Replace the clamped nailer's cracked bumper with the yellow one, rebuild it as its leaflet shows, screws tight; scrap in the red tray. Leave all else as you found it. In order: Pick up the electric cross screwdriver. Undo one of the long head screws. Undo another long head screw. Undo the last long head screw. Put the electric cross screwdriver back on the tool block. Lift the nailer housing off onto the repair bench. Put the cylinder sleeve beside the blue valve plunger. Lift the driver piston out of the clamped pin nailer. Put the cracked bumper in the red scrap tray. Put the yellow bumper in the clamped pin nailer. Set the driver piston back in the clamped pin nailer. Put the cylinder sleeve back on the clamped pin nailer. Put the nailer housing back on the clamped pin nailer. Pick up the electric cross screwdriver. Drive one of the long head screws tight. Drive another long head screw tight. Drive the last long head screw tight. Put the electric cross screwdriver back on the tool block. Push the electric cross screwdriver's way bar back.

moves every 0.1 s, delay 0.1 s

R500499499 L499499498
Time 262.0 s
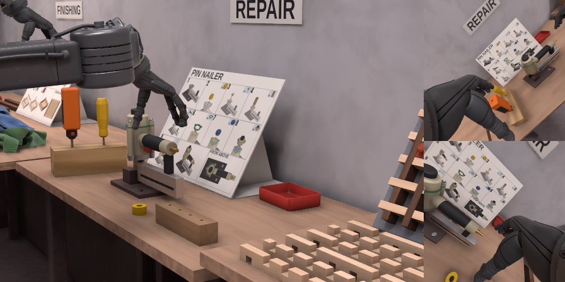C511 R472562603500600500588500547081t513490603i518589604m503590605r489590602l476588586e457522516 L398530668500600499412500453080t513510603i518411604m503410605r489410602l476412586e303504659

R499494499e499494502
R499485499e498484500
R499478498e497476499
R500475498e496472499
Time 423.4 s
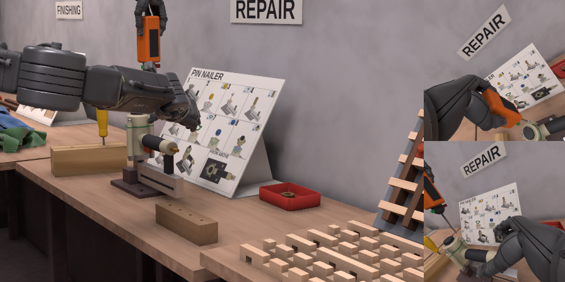C511 R478561611452547574584500554071t513497605i517581606m504581605r489582602l477582589e439529504 L466515651500600501425500434035t510488605i520440606m504439605r490439601l476445592e380471672

L481497508500523500500e479498530
L480499509500524500500i499524492r500508498e479502534
L479500508500524500500e480505534
L480500507500523500500
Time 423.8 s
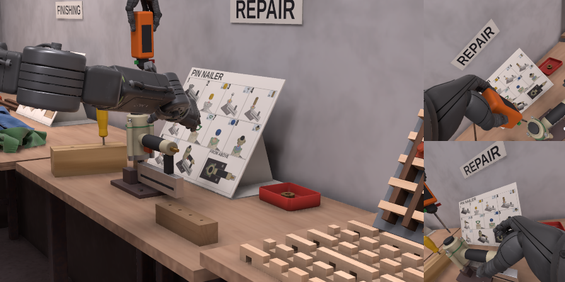C511 R478561611452547574584500554071t513497605i517581606m504581605r489582602l477582589e439529504 L461513654501600501411501454035t514487605i519439606m504440605r489441601l476445592e373469681

L482500506500521500500
L485500506500518500500
L488500505500513500500
L491499503500509500500
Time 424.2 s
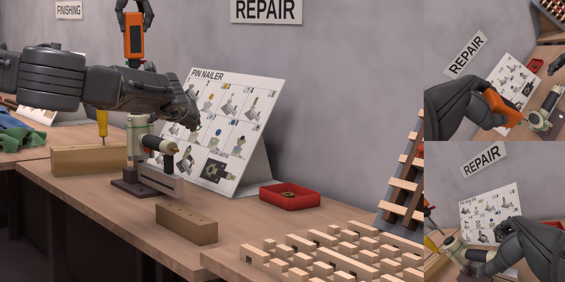C511 R478561611452547574584500554071t513497605i517581606m504581605r489582602l477582589e439529504 L456514656501600501403501477035t514488605i520439606m504440605r489441601l476445592e367471690

hold
hold
L498499501499501500500
Lt503453479r501508497
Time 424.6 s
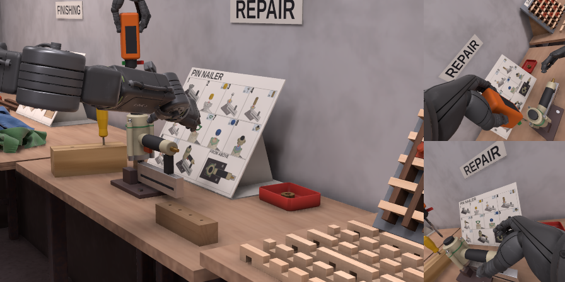C511 R478561611452547574584500554071t513497605i517581606m504581605r489582602l477582589e439529504 L454514656501600501401501485035t514488605i520439606m504440605r489441601l476445592e366473694

hold
L498498501500500500500
L498498500
hold
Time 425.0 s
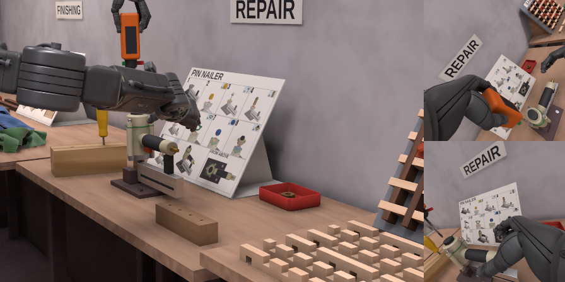C511 R478561611452547574584500554071t513497605i517581606m504581605r489582602l477582589e439529504 L454514657501600500401501485035t514488605i520439606m504440605r490441601l476445592e365473694

hold
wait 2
L497502501
L496506501
L496511501
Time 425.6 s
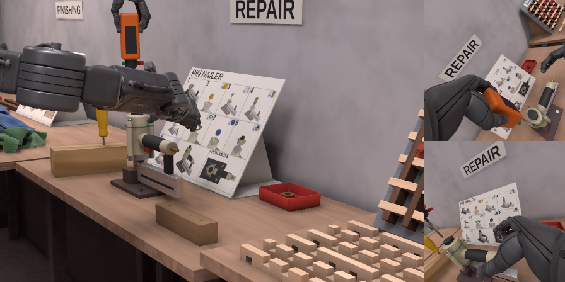C511 R478561611452547574584500554071t513497605i517581606m504581605r489582602l477582589e439529504 L454514657501600500401501485035t514488605i520439606m504440605r490441601l476445592e366473694

L496515501
L497516501
L498516500
L498514500
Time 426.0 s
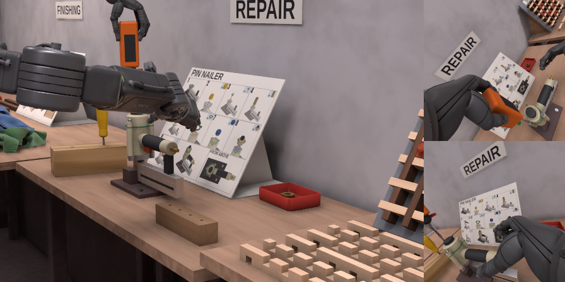C511 R478561611452547574584500554071t513497605i517581606m504581605r489582602l477582589e439529504 L453520657501600500401501485035t514488605i520439606m504440605r490441601l476445592e365474695

L498511500500501500500
L498511500
L499510501
L500508502
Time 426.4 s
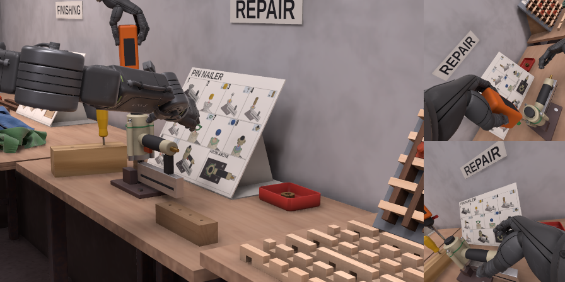C511 R477560611452547574584499554071t513497605i517581606m504581605r489582602l477582589e439529504 L453521656502600500401502486035t515488605i520439606m504440604r490442600l476445592e366475696

L500506502t503453478i496526490m500514496r500503501
hold
hold
Lt502454479r500505499
